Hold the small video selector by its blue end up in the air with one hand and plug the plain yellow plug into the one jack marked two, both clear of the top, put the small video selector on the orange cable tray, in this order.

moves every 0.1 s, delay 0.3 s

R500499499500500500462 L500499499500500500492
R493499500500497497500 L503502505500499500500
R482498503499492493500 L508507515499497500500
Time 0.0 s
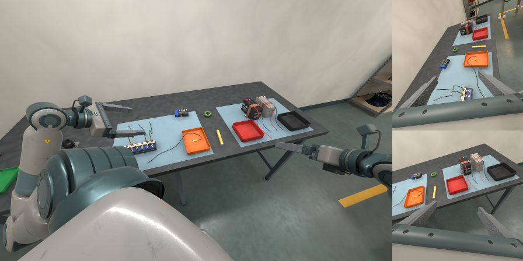C545 R596607328486568572596528493128e634610217 L433597360555559559557526422128e375621267

R468498506498486489500 L515513528498495500500
R459497509497481485500 L519517538497494500500
R451497511496478482500 L522520545496492500500
R446496511496476480500 L524522549495491499500
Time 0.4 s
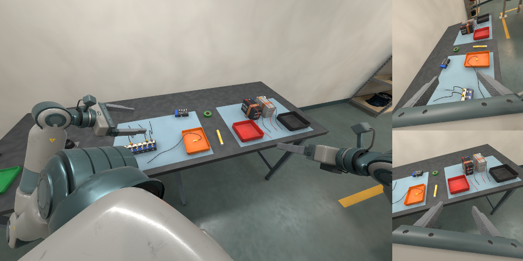C545 R592607329485569571597523498090e634610219 L435599363554559560558525423120e375621269

R443496511497474480500 L526523551494488499500
R441496512498473480500 L526524551493486499500
R440495512499471481500 L526524551492484500500
R438495513500470483500 L524523550492482500500
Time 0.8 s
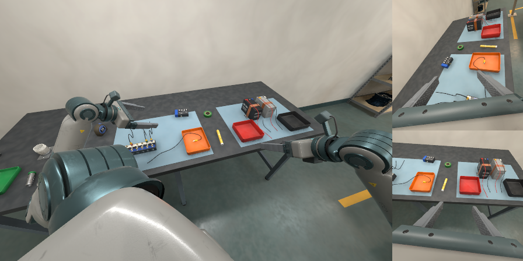C545 R576606333483576563597502523090e632603233 L443606378549562561565521427120e376622282

R437494513502469486500 L523522548491480500500
R436494513504468490500 L521521545491479499500
R439494512504469492500 L520520542490479499500
R443494511504470493500 L519519540490479499500
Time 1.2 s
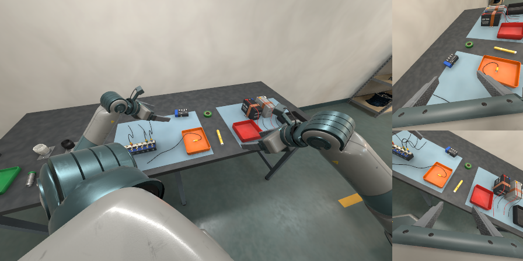C546 R555605338480580556582482554090e626594251 L452615396538568563578514439120e380621301

R450494510504474494500 L519518539490479499500
R457495508504478495500 L518519539490479499500
R466496506503483497500 L519519539490479499500
R475497504502487498500 L519519539490479499500e535483549
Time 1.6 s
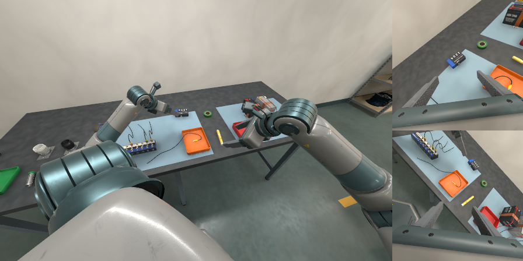C546 R535603342470581550555472578090e618588264 L459623411523575562591506458120e388618320

R484497502502491499500 L520518537490480499500e532476548
L518517536490480499500e532475545
L516515532491482499500e534481538
R499499498 L514513528492484499500e534485532
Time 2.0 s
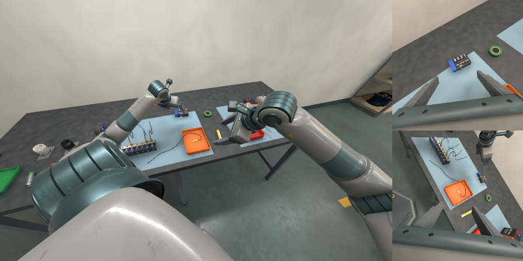C546 R523602345463581546537468587090e612585271 L465630425509583556598502481120e400614337

L512510523494488499500e529489524
L509508517496490499500e523490519
L506504511e514491513
L503501505499497500500e506492508
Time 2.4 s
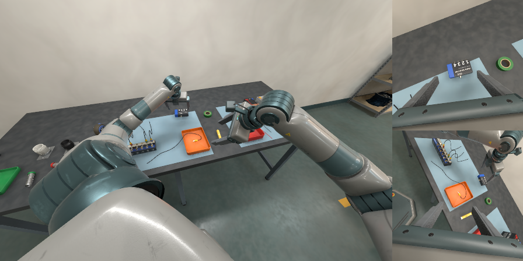C546 R522602345462581546535467588090e611585272 L471636436499588547600500502120e410606350

Le502494505
L501499499
hold
hold
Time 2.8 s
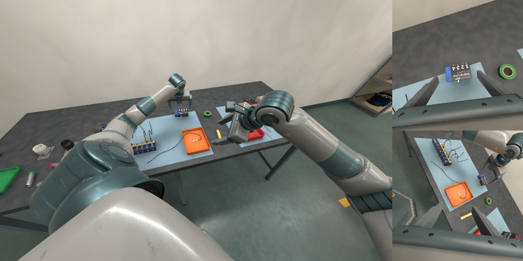C546 R522602345462580546535467588090e610585271 L472638440496590544600500509120e415603355

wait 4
R500498497 L500497497
hold
hold
hold
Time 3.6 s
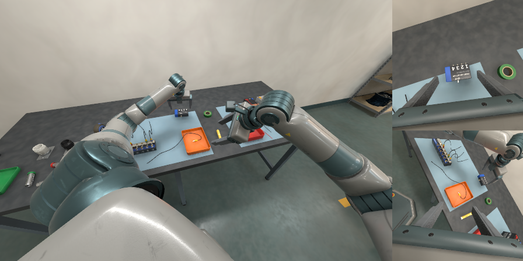C546 R522602345462580546535467588090e611585272 L473638440496590544600500509120e415602356

hold
L499509504500499500500
L499519509
L498529513
L499531514500499500500
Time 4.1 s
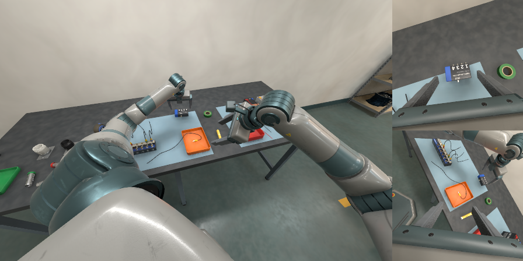C546 R522602345462580546535467588090e611585272 L473637440496590544600500509120e415602356

L498529513
L499525511
L499518507
L499513505
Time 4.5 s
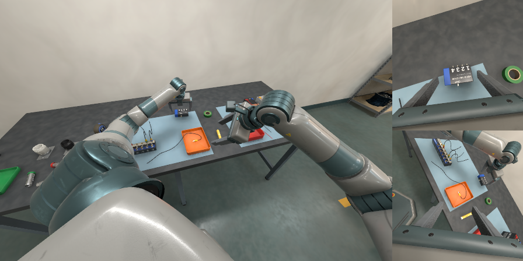C546 R522602345462580546535467588090e611585271 L472646444495590543599500510120e417605355

hold
L500502501
L500500499
hold
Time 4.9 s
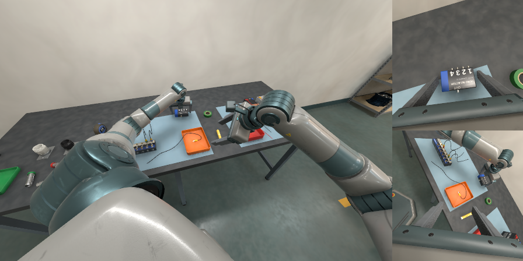C546 R522602345462580546535467588090e611585271 L472654447495590543599500511120e419607355

hold
L500498499500499500460
L500498499500499500460
L500498498500500500460
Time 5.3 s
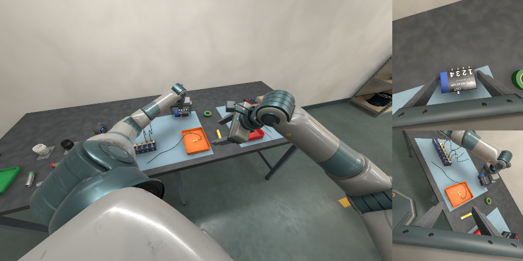C546 R522602345462580546535467588090e611585271 L472655448495590543599500511120e420607355

L500498498500500500490
L500490498500500500490
L500476499500500500490
L500457498500501500500
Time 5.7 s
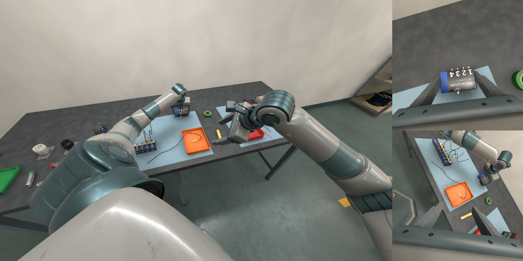C546 R522602345462580546535467588090e611585271 L472655448495590543599500511099e420607355

L501443497500503500500
L503440490499509503500
L507447482499519506500
L510461474498527509500
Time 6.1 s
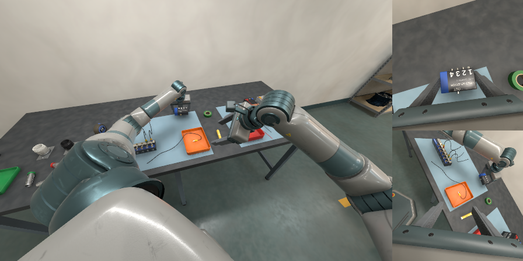C546 R522602345462580546535467588090e611585271 L472649448495590543599500511100e419605356

L512477469497532511500e488486501
L513487467497534512500
L513494467497535512500
L512495467497535512500
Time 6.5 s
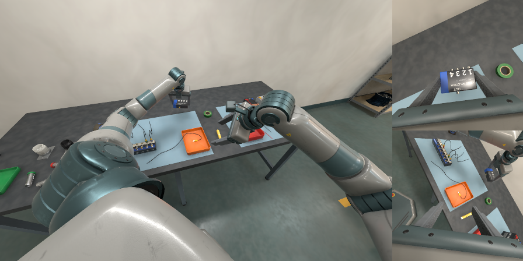C546 R522602345462580546535467588090e611585271 L474631443497590543600506493100e416596359

L512495467498535512500
L512496466498535512500
L512495467499535512500
L512495467499535512500
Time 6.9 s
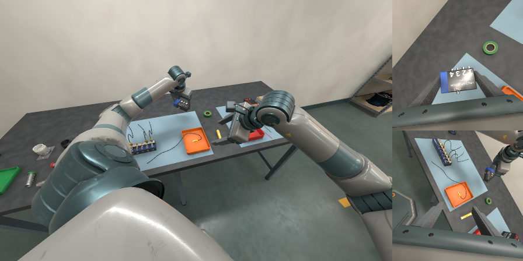C546 R522602345462580546535467588090e611585271 L478628433501591541587519454100e411592359

L513495467499535511500
L512495467499535511500
L512495467499535511500
L512495467500535511500
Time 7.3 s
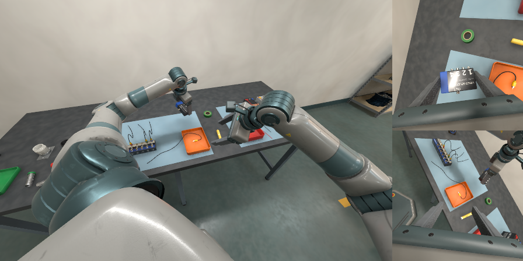C546 R522602345462580546535467588090e611585271 L482627422504592539557529423100e406588358

L512495467500535511500
L512495467499535510500
L512495467499535510500
L512495467499536510500
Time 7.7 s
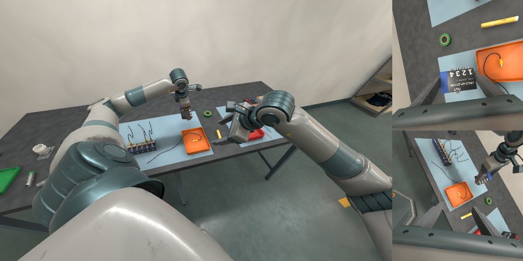C546 R522602345462580546535467588090e611585271 L486626411507593536517534408100e404584358

L512495467499536510500
L512495467498536509500
L512495467498535508500
L512495466497535507500
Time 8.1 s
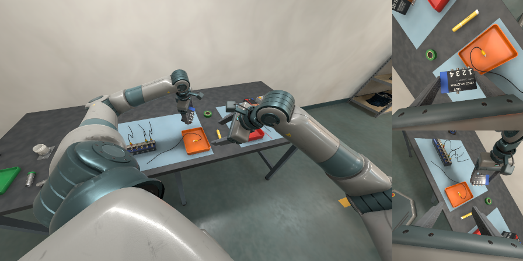C546 R522602345462580546535467588090e611585271 L490624400510594532473533410100e404581359

L512495466497536506500
L512495466496536506500
L512495466496536505500
L512495466495536504500
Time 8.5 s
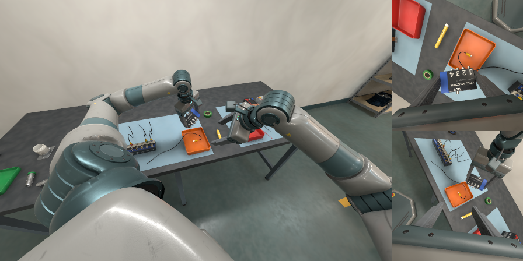C546 R522602345462580546535467588090e611585272 L494623389512596525435527429100e405580360

L512495465495536503500e511506504
L512495465494536502500
L512495465493536500500
L511495466492536499500
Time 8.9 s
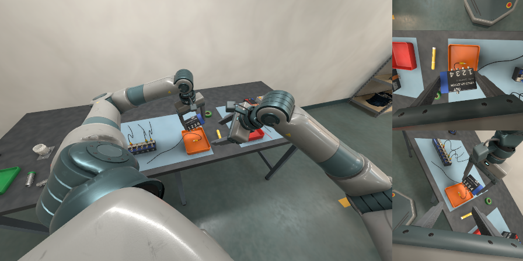C546 R522602345462580546535467588090e611585272 L498622378515598515410519462100e408580361

L510495467491534498500
L509495469492531498500
L508495473493528498500
L507496477494523498500
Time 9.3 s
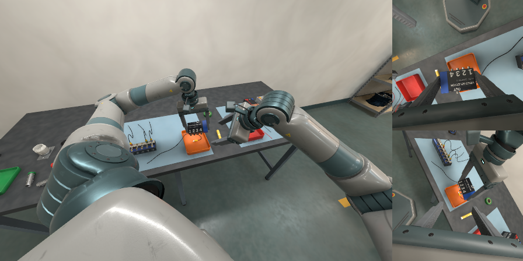C546 R522602345462580546535467588090e611585272 L502621367517599500401517502100e411582363

L505496482495518499500e510502504
L504497487497512499500e506497504
L502498492498507500500e503493504
Le500494502
